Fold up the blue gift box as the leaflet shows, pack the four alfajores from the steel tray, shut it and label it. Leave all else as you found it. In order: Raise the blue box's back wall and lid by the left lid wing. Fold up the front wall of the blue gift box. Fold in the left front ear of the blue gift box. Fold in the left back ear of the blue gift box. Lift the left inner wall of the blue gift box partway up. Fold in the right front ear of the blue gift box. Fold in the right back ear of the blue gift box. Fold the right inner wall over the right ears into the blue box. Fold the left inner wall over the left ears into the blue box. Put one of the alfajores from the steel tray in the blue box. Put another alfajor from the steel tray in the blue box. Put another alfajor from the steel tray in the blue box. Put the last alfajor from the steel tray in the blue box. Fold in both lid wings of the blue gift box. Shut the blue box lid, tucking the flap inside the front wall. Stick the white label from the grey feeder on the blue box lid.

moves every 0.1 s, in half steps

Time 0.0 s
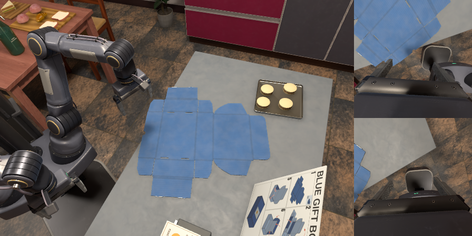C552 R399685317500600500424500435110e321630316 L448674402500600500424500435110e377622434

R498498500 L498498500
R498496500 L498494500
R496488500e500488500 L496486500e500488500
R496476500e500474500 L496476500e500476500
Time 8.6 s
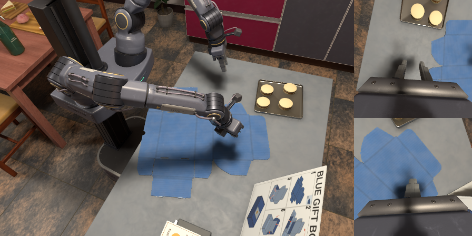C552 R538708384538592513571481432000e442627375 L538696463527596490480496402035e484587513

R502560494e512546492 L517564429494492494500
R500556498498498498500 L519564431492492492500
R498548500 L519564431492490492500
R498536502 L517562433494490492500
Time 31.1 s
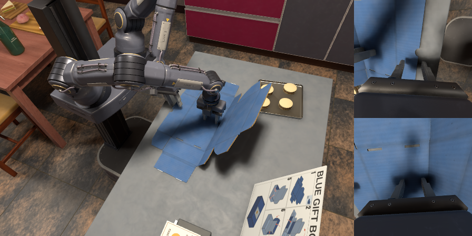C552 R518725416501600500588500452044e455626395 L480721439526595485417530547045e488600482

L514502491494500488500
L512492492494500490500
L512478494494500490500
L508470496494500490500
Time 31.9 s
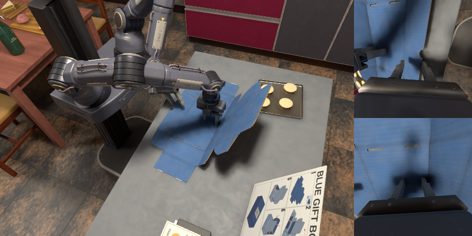C552 R518725416501600500588499452044e455626395 L483718437537591479421542544046e486598481

L512482500492502498500
L522468501486502497500
L530466503484502499500
R488530502502498500500 L532470501484502501500
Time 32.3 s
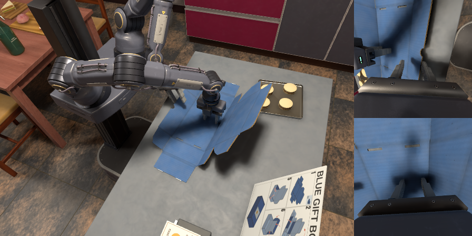C552 R518725416501600500587499451044e455626395 L486713437536589471421545542046e486595489

R488530502514498495500 L540474502486504503500
R488528502525500487500 L544480502488504504500
R488528502531500483500 L544486504488502504500
R488528500535500483500e463536422 L544490504490502504500
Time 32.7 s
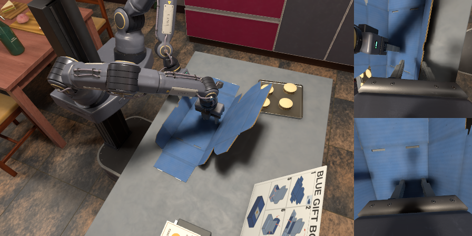C552 R518725416508599512587499451044e450626385 L493710437532587463421546540046e489593500

R488528500535500483500e461548422 L544494504492502504500
R488528502531500485486e463550432 L550496502492500502500
R488528502518500491500 L548500496490500502500
R490526502 L547504488490502504500
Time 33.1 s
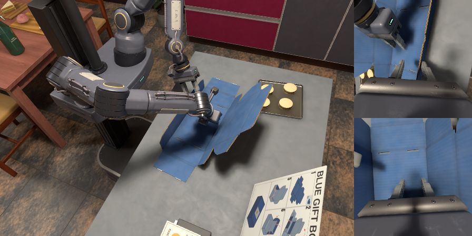C552 R518724416521590537587499451044e442633371 L502709437528585456420546538046e492594507

R490526502500500502500 L541512486490502504500
R490524502 L537518485490502504500
R492522500 L531522485490502504500
L527526487492502502500
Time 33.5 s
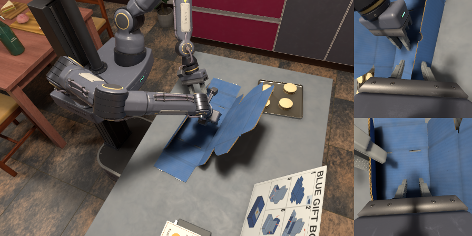C552 R518724416522590537587500451032e441633371 L509712434524583449419545536045e498601510

L518522493494502502500
L512514498496500502500
L506490506
L501468518500498498460
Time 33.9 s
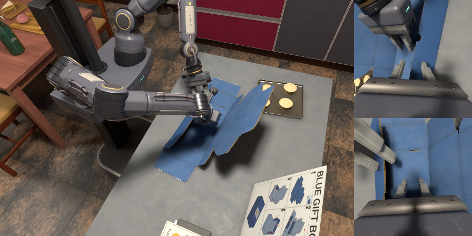C552 R518724416522590537587499451032e441633371 L511713433521582446418545535046e500604513

L495452532504500498460
L486448541508500500460
L482460541512500500500
L480474539514498501470
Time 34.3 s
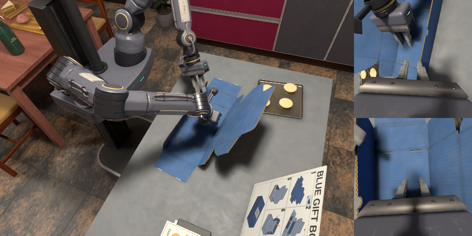C552 R518724416522590537587499451031e441633371 L509705440522584450418543537023e487589512

L480480537516498501500
L482480537516498501500
L478482543516498499500
L469492563520496495500
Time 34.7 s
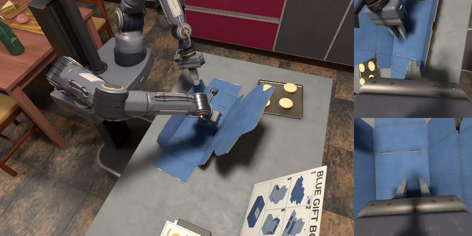C552 R518724416522590537587499451031e441633371 L505700450522589461417538541000e466579499

L461504578522494489500
L459516582525494487500
L463524575522496489500
L474520549516496491500e496502492
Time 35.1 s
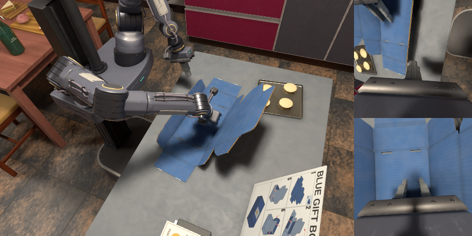C552 R518724416522590537587499451031e441633371 L497702465529592476418538544000e458575499

L485514527510498494500
hold
L498502504
hold
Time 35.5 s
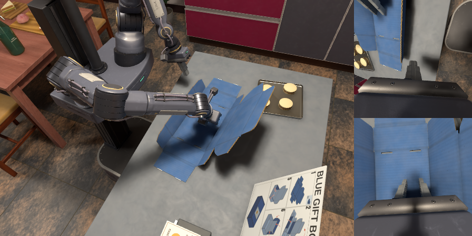C552 R518724416522590537587499451031e441633371 L494704470533593482419538545000e457576497

hold
hold
Le510502510
Le519502521
Le523502527
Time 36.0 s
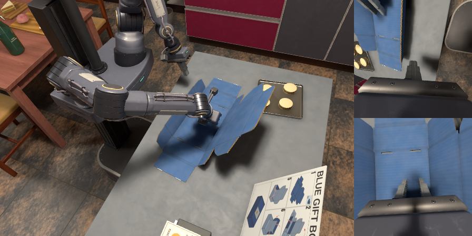C552 R518724416522590537587499451031e441633371 L494705470533593482419537545000e459576499

Le527504531
Le531506533
Le531508535
Le531510535
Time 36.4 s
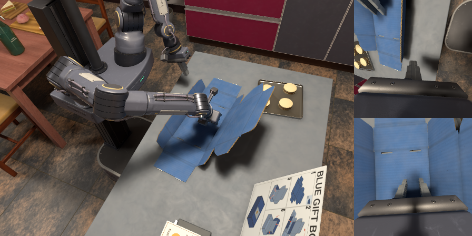C552 R518724416522590537587499451031e441633371 L494704470533593482419537545000e465577507

Le533512537
Le531514535
Le531516535
Le531516533
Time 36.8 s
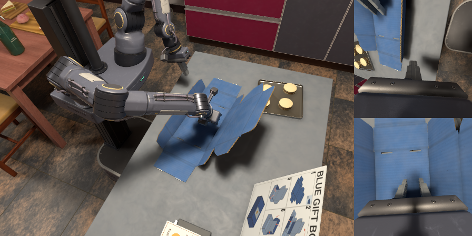C552 R518724416522590537587499451031e441633371 L494704470533593482419538545000e472580515

Le531518533
L498500500e531520533
Le523516523
hold
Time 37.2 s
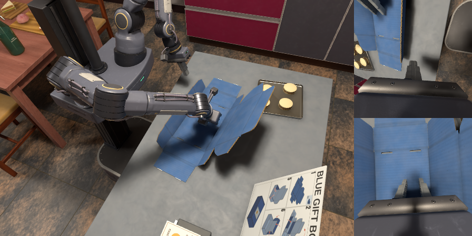C552 R518724416522590537587499451031e441633371 L494704470533593482419537545000e478583521

hold
L510532500
L524564499500502500500
L532564495500504500500
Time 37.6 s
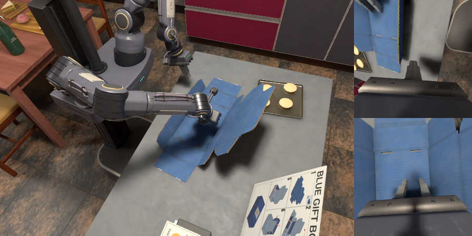C552 R518724416522590537587499451031e441633371 L497712470532593482419537546000e486589518

L534546491
L539524486500502500500
L543506480
L549496472
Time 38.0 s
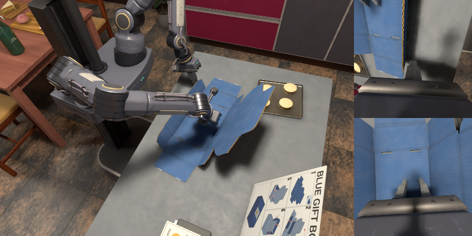C552 R518724416522590537587499451031e441633371 L505718467532593481420537547000e493595515

L551494466
L544494458
L534500449500500500500
L523500439
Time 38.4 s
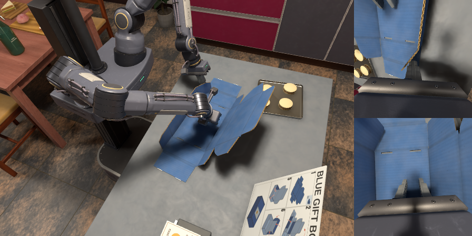C552 R518724416522590537587499451031e441633371 L514717460532593481420537547000e493595509

L509494436
L491494438
L476496441
L466498449
